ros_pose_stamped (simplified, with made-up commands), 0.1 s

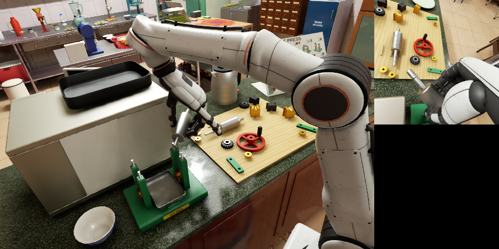R 571 -10 217, 25 15 -96, -73 -62 -29, 36, tips 24 44 179, 32 104 181, 5 99 187, -21 95 176, -54 175 121. Base. Camera 124 412 626, 58 -59 -56, -75 -66 -9
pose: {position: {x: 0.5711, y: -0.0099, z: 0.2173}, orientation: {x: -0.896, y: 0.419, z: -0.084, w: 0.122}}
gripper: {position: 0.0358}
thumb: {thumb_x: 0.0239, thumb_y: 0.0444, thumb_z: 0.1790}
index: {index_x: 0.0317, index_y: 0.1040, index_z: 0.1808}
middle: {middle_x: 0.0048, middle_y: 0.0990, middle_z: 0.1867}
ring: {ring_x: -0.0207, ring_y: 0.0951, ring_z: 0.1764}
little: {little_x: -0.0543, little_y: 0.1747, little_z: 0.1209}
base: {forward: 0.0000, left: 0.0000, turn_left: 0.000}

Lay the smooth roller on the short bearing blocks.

pose: {position: {x: 0.5644, y: 0.0253, z: 0.2219}, orientation: {x: -0.845, y: 0.514, z: -0.081, w: 0.123}}
gripper: {position: 0.0206}
thumb: {thumb_x: 0.0198, thumb_y: 0.0697, thumb_z: 0.1713}
index: {index_x: 0.0314, index_y: 0.0946, index_z: 0.1792}
middle: {middle_x: 0.0057, middle_y: 0.0865, middle_z: 0.1834}
ring: {ring_x: -0.0188, ring_y: 0.0851, ring_z: 0.1733}
little: {little_x: -0.0540, little_y: 0.1746, little_z: 0.1212}
base: {forward: 0.0000, left: -0.0001, turn_left: 0.000}
